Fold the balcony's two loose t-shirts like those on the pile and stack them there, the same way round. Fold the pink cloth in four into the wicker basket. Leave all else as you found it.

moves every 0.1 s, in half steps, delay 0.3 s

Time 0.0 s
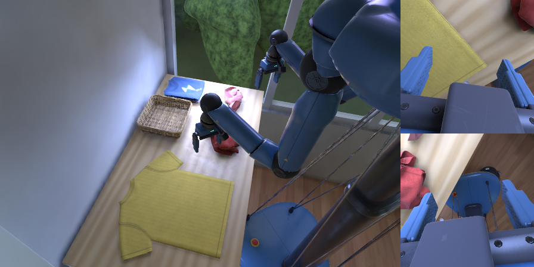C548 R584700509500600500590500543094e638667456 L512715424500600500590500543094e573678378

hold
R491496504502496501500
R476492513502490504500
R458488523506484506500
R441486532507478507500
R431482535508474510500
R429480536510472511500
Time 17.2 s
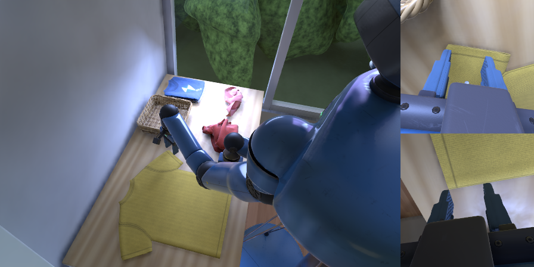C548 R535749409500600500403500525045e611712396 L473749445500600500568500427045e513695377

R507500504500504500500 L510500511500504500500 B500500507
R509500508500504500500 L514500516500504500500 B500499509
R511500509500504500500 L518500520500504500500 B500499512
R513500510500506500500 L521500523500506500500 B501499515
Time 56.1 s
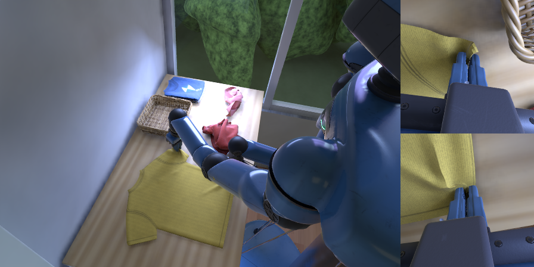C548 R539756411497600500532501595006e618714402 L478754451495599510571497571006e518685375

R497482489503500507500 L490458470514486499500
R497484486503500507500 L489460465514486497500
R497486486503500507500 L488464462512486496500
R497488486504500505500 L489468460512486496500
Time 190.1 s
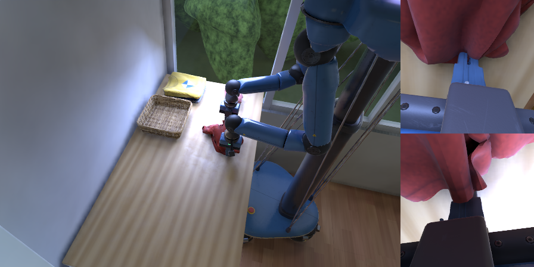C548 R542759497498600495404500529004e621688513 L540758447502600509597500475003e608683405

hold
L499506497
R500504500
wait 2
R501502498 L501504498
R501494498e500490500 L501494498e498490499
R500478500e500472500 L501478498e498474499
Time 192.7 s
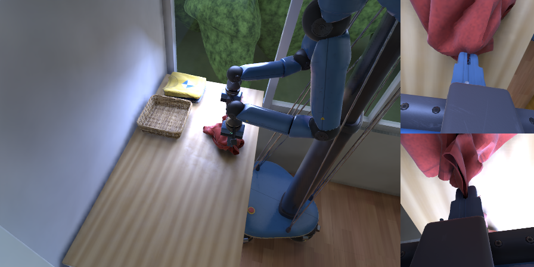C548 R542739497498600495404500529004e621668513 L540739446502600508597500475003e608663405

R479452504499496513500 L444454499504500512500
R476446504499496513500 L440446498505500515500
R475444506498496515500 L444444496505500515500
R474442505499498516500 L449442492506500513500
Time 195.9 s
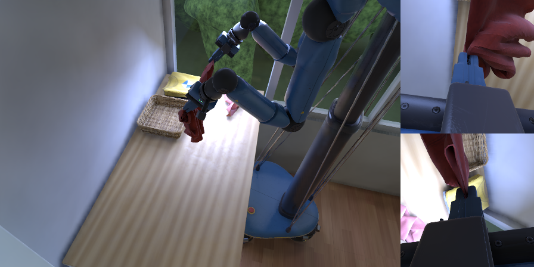C548 R515669505440580500422442524004e616667513 L491669431450580534577559476003e585668420

hold
hold
hold
hold
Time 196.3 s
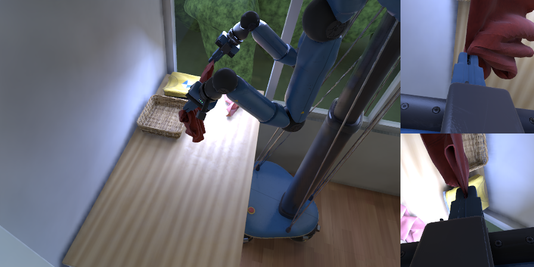C548 R515669505440580500422442524004e616667513 L491669431450580534577559476003e585668420

hold
hold
hold
hold
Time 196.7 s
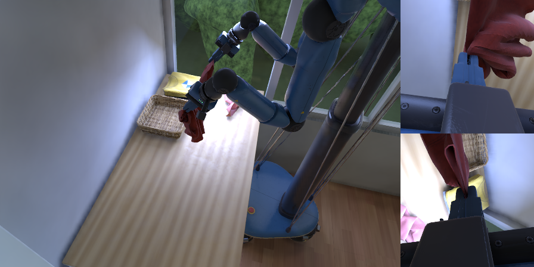C548 R515669505440580500422442524004e616667513 L491669431450580534577559476003e585668420

B499504501
B498510503
R499500497502500501500 B497517505
B496523507
B495529509
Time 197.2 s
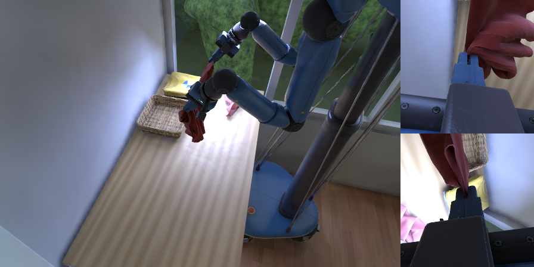C548 R515669504440580500422442524004e615667511 L491668430450580533577559476003e584668418

B494534511
B494539512
R500498500 B493542512
B492545513
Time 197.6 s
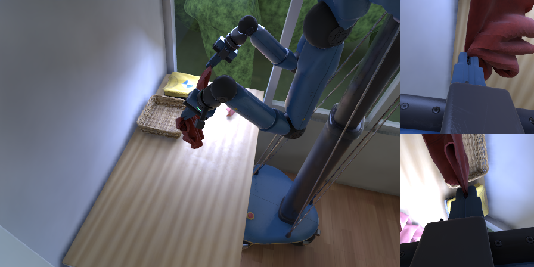C548 R510669490440580499422441522004e610667499 L488669416449580532578559478003e582668405

B492547515
B492549515
B491550515
B491550515
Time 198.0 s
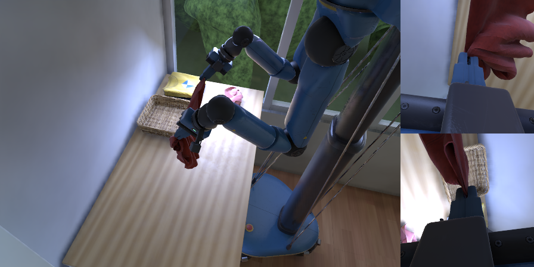C548 R504669470440580497421441519004e604667485 L484669395448580531579559480003e579668390

B491548515
B492546514
B493543513
B493540512
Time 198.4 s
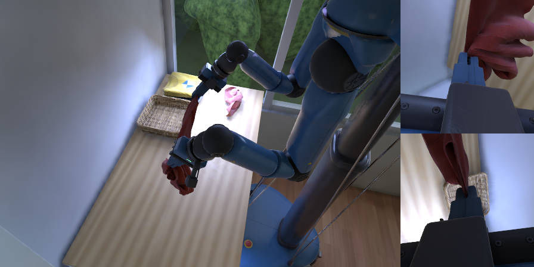C548 R497669443440580494420441515004e596667462 L481669367447580528579559484003e575668366

B493535511
B495530510
B496525508
B497519506
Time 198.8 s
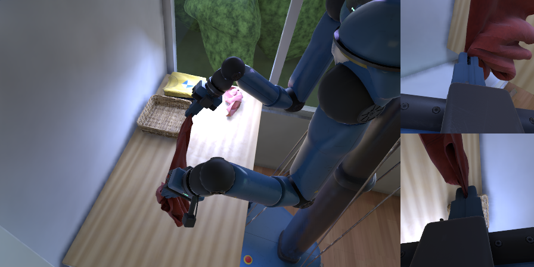C548 R491669416440580491420441512004e589667438 L479669340445580526580559488003e573668342

B498513504
B499507502
hold
hold
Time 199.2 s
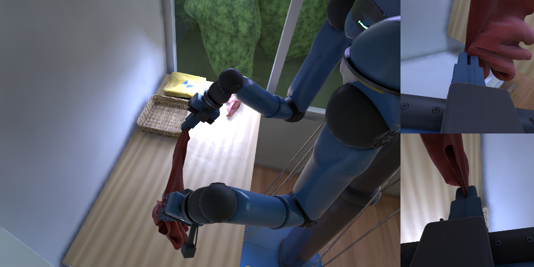C548 R489669403441580490420441510004e587667429 L478669327445580525580559490003e572668332

hold
hold
hold
hold
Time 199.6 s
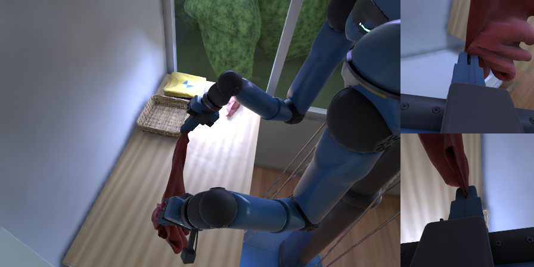C548 R489669403441580490420441510004e587667429 L478669326445580524580559490003e572668332

hold
hold
hold
hold
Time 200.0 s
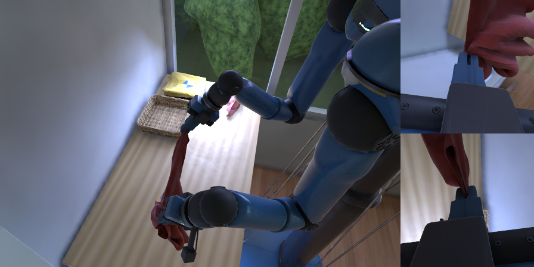C548 R489669403441580490420441510004e587667429 L478669326445580524580559490003e573668332

hold
R501492514501502503500 L489492503501504503500
R500484531500504507500 L477484507503506507500
R498474548500508512500 L467476512504510512500
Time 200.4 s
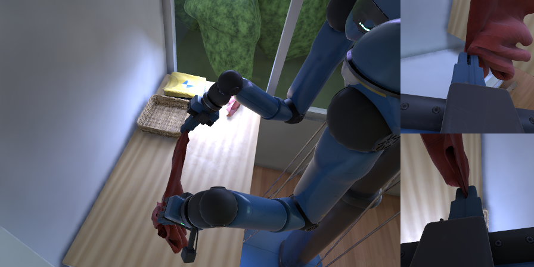C548 R489669403441580490420441510004e587667429 L478669326445580524580559490003e572668332

R499468563501510514500 L462468516505514515500
R498466569501512517500 L461464518505514515500
R498466569501512517500 L462464516505512515500
R495464565502506515500 L465466519506510513500
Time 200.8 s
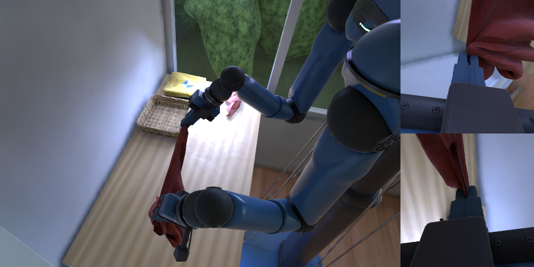C548 R489664410435576492424436513004e590668431 L473665328442576530576564486003e567668330

R494464564502502513500 L468466518506506513500
R492466563502500513500 L470466519506504513500
R491466565502498513500 L472466518504502512500
R490466566502498513500 L476464520504502512500
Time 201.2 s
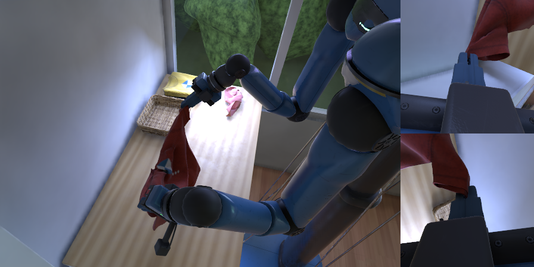C548 R488658424427569497432429517004e592668432 L465658332438569537569571483003e561668328

R487468563502500513500 L477466521504502512500
R487474551503500511500 L484474518504502509500
R492480535502500508500 L490482513503500507500
R496490518 L496490507502500504500
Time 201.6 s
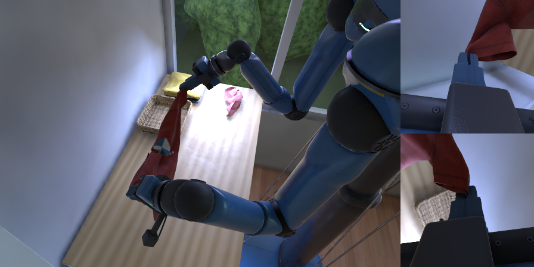C548 R486650440421561496439422515004e590668435 L459650336432561542560578484003e555667327

R500496504 L500496500
hold
hold
hold
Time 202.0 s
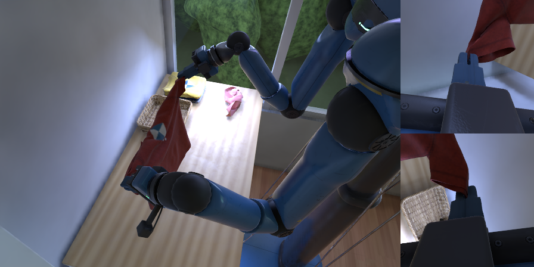C548 R484646447418557497443419515004e589668436 L456646339430557543557581485003e554667327

hold
hold
hold
L500498500
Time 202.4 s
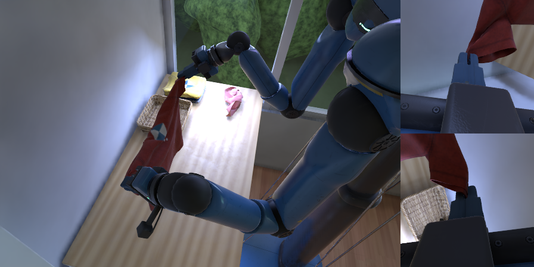C548 R484646446418557497443419515004e589668436 L457646339430557543557581485003e554667327

hold
hold
hold
hold
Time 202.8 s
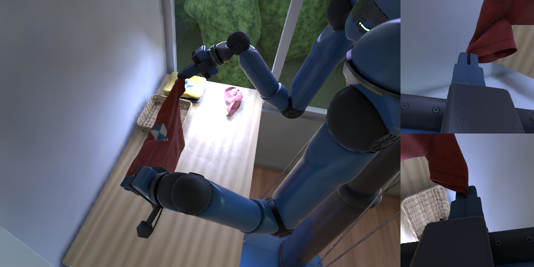C548 R484646446418557497443419515004e589668436 L456646339430557543557581485003e554667327

hold
hold
hold
hold
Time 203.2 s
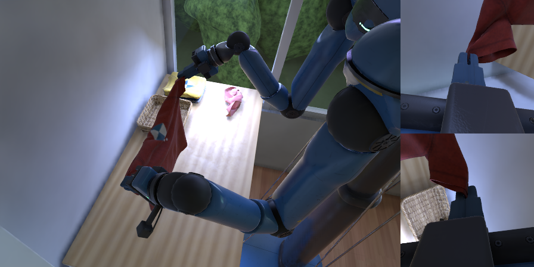C548 R484646446418557497443419515004e589668436 L456646339430557543557581485003e554667327

hold
hold
hold
hold
